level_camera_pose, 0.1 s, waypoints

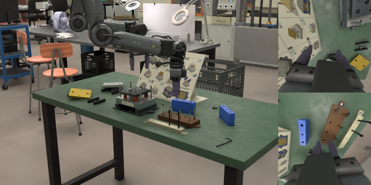R 163 494 1631, 0 100 0, -22 0 -98, 27. L -6 451 1998, 0 100 0, -90 0 -43, 80. Base. Camera 622, -1 29 96, 100 2 0
R541624658500600500478500402027 L498613749500600500410500457080 B500500500

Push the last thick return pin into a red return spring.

R546625652500600500478500402027
